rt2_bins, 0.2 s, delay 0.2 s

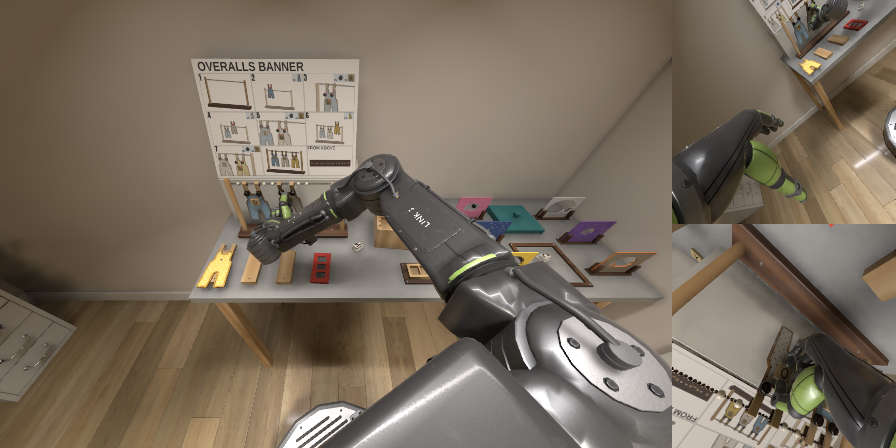R 648 -184 143, 81 -45 38, 33 -19 -93, 11, tips 18 29 107, 17 65 107, 6 45 63, -10 43 56, -22 42 51. L 328 483 239, 0 -1 -100, -81 58 -1, 96, tips 15 12 123, 21 -106 124, 4 -106 125, -13 -107 122, -28 -104 102. Base. Head -30 44. Camera 94 -38 563, 62 -36 -69, -49 -87 0

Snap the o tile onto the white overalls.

0 128 128 128 128 128 128 220 127 120 130 127 135 130 128 128 128 128 128 128 128 128 128 128 128 128 128 128 128 0 128 128 128 128 128 128 128 128 128 128 128 128 128 128 128 128 128 128 128 128
